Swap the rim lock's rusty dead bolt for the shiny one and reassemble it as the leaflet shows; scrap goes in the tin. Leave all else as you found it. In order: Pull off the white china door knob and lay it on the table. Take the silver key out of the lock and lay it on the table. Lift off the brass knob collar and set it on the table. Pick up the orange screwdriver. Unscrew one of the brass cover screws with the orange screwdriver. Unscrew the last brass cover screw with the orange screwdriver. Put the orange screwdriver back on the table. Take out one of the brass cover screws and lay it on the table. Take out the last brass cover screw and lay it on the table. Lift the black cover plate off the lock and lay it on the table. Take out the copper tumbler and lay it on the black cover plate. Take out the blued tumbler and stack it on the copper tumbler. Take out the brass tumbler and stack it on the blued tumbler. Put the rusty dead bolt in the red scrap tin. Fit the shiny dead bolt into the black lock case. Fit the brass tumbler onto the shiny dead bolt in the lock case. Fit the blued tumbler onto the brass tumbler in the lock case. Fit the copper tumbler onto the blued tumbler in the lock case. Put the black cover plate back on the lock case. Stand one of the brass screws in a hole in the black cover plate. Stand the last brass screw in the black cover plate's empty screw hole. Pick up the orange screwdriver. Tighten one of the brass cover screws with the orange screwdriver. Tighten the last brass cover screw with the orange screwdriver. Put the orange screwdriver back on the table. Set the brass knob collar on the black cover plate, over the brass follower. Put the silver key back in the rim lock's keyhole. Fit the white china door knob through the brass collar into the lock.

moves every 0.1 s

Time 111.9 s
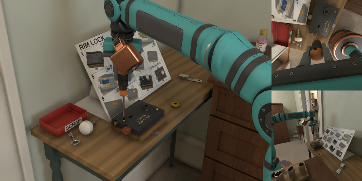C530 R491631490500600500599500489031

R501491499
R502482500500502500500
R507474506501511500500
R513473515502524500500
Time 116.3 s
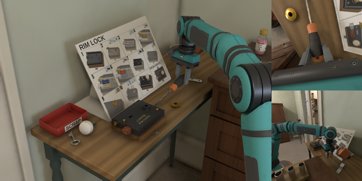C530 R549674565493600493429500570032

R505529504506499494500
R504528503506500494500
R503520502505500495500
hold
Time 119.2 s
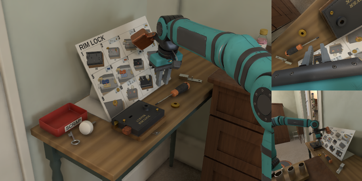C530 R524658531489598517415500447022

R463497457519476515500
R464497459520481518500
R465497461520485520500
R466498463520488522500
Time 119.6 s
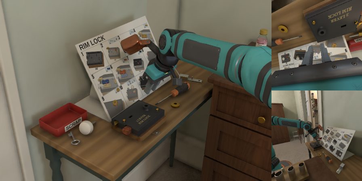C530 R512657517466589532432500427022

R468498465519491523500
R470499466519494524500
R472499469518496523500
R476501471516498521500
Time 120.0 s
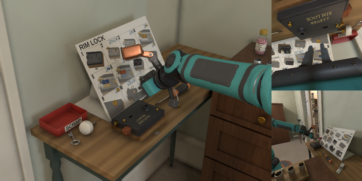C530 R501657506442568545439500421022

R479502475515499519500
R482504477513499517500
R484505479512500516500
R485507481511500515500
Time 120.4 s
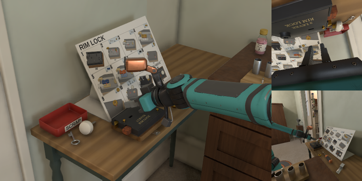C530 R494659498430548553440500420022

R487509483511500514500
R489512486510500513500
R493513491509500512500
R497509495
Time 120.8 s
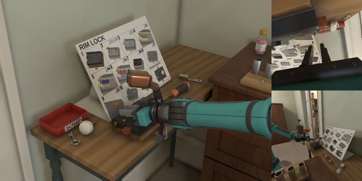C530 R490663493424530557440500420022

R500504498504501504500
hold
hold
hold
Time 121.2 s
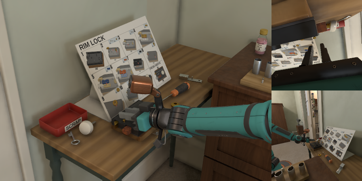C530 R490664493423526559439500420022

hold
R500504500
R500510500
R500514500
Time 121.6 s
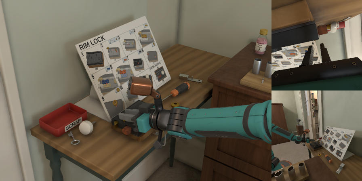C530 R490666493423526559439500420022

R500514499
R500510499
hold
hold
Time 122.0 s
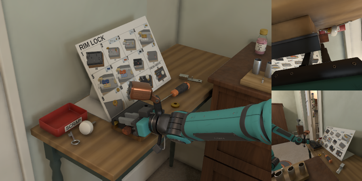C530 R490669493423526559439500420022

R501499499500500500478
R501499499
hold
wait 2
R500497499
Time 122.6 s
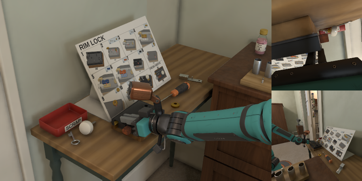C530 R490669493423526559439500420008

R500496499
R500495499
R501494499
R501494499
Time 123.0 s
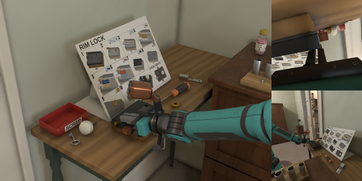C530 R490669493423526559439500420008

R501492499
R501485499500499500500
R500479498499497499500
R499480494497491496500
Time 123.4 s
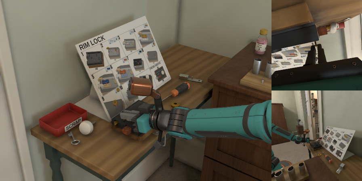C530 R490665492423526558440500420008

R498485490495486493500
R499493485494481489500
R499497482493477487500
R501501481493475485500
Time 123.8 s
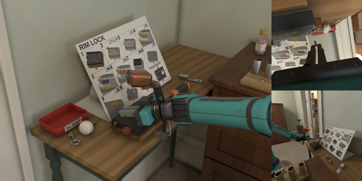C530 R489661489417537541456501410008

R502503481493474483500
R502504481495473482500
R502505481496472482500
R503506481497472482500
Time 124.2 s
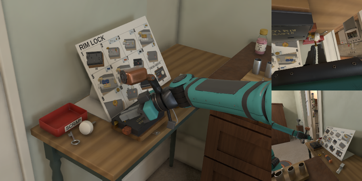C530 R490662483417555514484501401008

R504507482498472482500
R504507483500472482500
R505508484502471482500
R505509486503470481500
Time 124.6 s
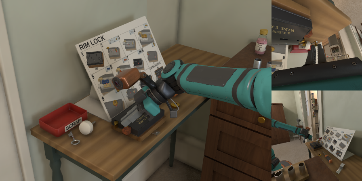C530 R491665477430571490515501401008

R505509487505470481500
R505510489506470482500
R505510490508470482500
R506511491509469483500
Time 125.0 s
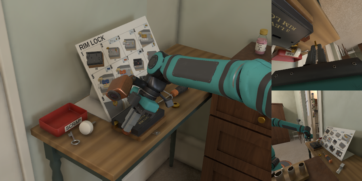C530 R493669474452584475547501412008

R506512493511469483500
R506512495513469484500
R506513497514469485500
R506513498516468487500
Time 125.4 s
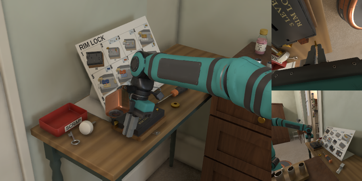C530 R494672472474593475572501430008

R505514499517468488500
R505514501519468490500
R504515502520468491500
R503517503518470493500
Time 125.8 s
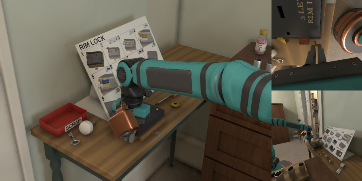C530 R496678472494599488592501461008

R502518503515476495500
R501516502510484497500
R501509501506491499500
R501504499
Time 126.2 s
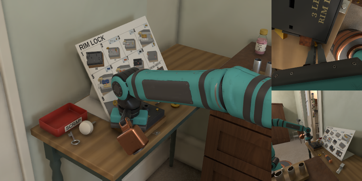C530 R496684473501600504599500487008

hold
hold
hold
R501498500500500500514
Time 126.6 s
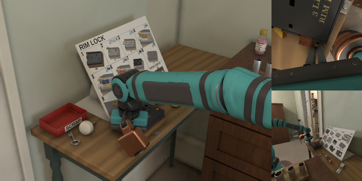C530 R496684473501600505599500488008

hold
hold
hold
R500497499
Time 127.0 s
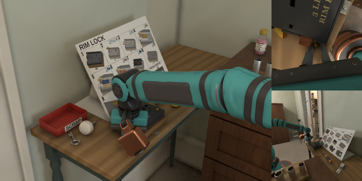C530 R496684473501600505599500488022

R500485499
R501473499500501500500
R505466499497505501500
R510467499493511501500
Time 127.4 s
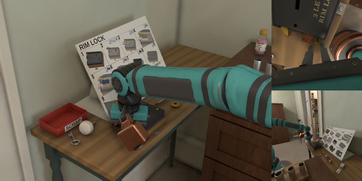C530 R496678473501600505599500487022

R517474500488519503500
R522480501484526505500
R525484503481531508500
R524486505481532509500
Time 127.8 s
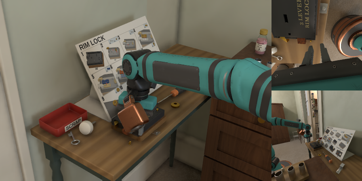C530 R502670474495599489592501462022

R522488507481533511500
R519489509482532513500
R517490510484532514500
R515490511486532515500
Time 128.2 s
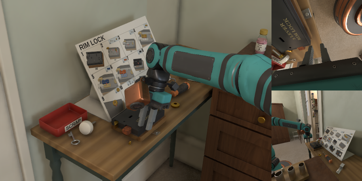C530 R509667477475593474572500431022

R513490513488532516500
R512491514489531517500
R511492517491531518500
R510492518492530519500
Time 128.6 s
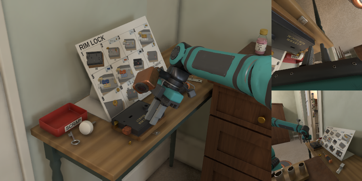C530 R513664481449583476543500410022

R509492520494530519500
R509492521496529519500
R508492522498529519500
R508493523500529518500
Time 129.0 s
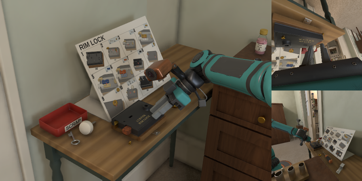C530 R515662488427568491512500401022

R508494524501529518500
R507494525502528518500
R507495527504528518500
R506496528505528517500
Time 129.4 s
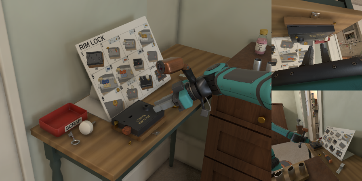C530 R517660497416552517480499402022

R506499530507528516500
R505502529508527516500
R504508526508525514500
R504512521508523512500
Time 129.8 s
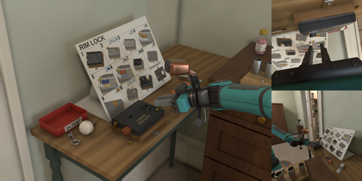C530 R519661506418534545452500412022

R503511513505516508500
R501507506503509504500
R500502502
hold
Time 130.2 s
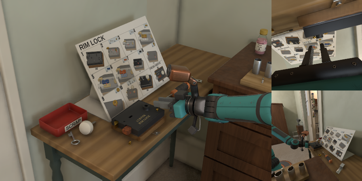C530 R520664510423526558440499420022

hold
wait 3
R499499498
hold
hold
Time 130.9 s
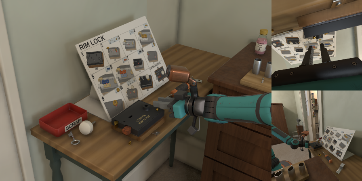C530 R519664510423526558440500420022

R500499499
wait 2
R500505499
R501510499
R501514499
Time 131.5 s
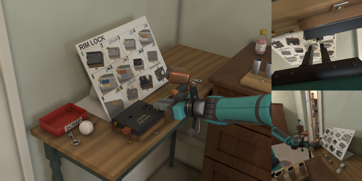C530 R519665510423526558440500420022

R501514499
R500510499
hold
hold
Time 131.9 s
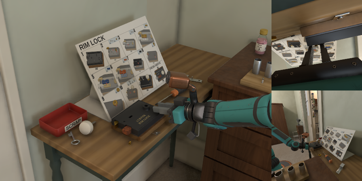C530 R519669510423526558440500420022

R500499499500500500478
hold
hold
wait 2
R500497499
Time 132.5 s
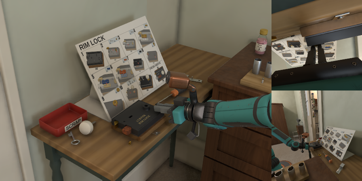C530 R519669510423526558440500420008

R500496499
R500495499
R500494499
R500494499
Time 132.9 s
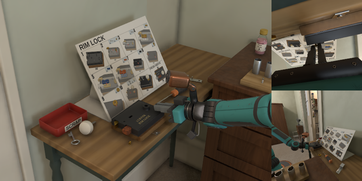C530 R519668510423526558440500420008

R500492499
R501485499500499499500
R500478499499497498500
R500478501496490493500
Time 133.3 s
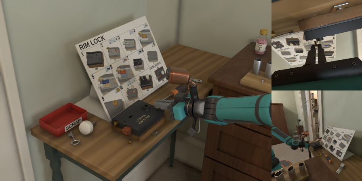C530 R519665510422527557441500420008

R500484503493484488500
R501494506491479484500
R503501507491477482500
R504506507491476481500
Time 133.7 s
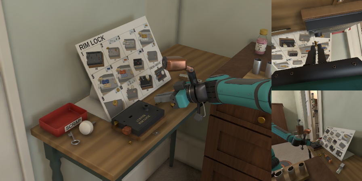C530 R519661512418543538458501409008

R505508506492476480500
R506509505494475479500
R506510504495475478500
R506510504497475478500
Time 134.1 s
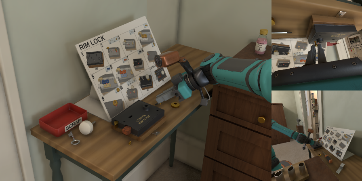C530 R521664514423563512485501401008

R506511505498475478500
R507511505500474478500
R508511505502474477500
R508512505504474477500
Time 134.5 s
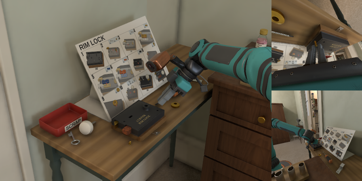C530 R523668516441580492514501401008

R507512505505473477500
R507513506507473477500
R507513506509473478500
R508514507511473478500
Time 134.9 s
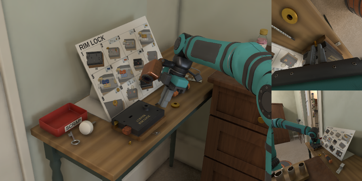C530 R525673518467593485543501410008

R508514507513472479500
R507516507514472480500
R506517507515473481500
R505519505514477485500
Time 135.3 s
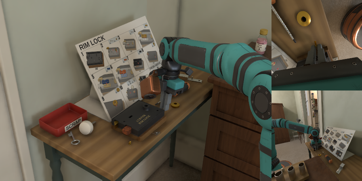C530 R528679520493600494569500428008

R503519504512482489500
R502514502
hold
R501502500501498499500
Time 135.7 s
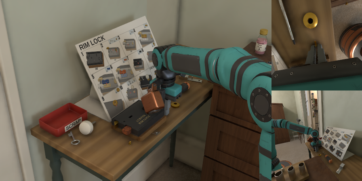C530 R529684522503600504580500439008

R500499499
hold
hold
R500499499500500500514
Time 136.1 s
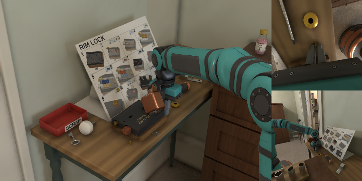C530 R528684521503600504580500440008

hold
hold
hold
R501492499
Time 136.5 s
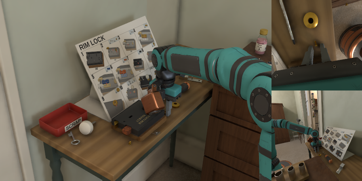C530 R528684521503600504580500440022

R501479499
R500468499500506500518
R497464498500515500500
R494468496500526501500
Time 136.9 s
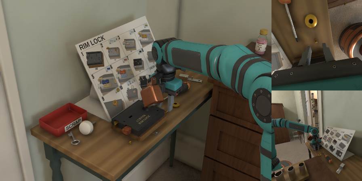C530 R528676521503600504576500436040

R491475494500536501500
R488481492499542501500
R487485492499545501500
R486488492499546501500
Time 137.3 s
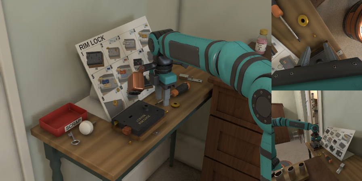C530 R525670519504600501542500409040

R486490492500547501500
R486491492500547501500
R485492492501547502500
R485493492501547502500
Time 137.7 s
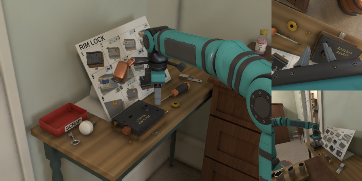C530 R520667517503600499490500400040

R485494492501547502500
R484494492501547501500
R483495491501547501500
R483498491501544501500
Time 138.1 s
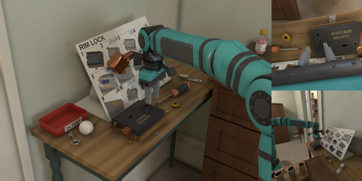C530 R515665515501600499441500419040

R484502491501540501500
R488504493500531501500
R493503496500519501500
R497501498
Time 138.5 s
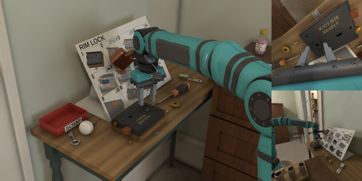C530 R510666513500600500415500448040

hold
hold
hold
R501505499
R501510499
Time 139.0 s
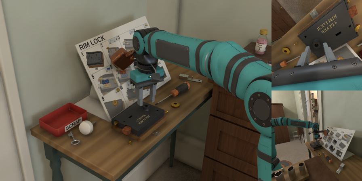C530 R510667512499600500414499449040

R501514499
R501514499
R501510499
hold
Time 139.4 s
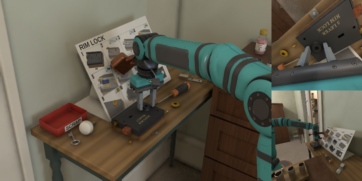C530 R510672512500600500414499449040

R500501499
R500499499500500500460
R500499499
hold
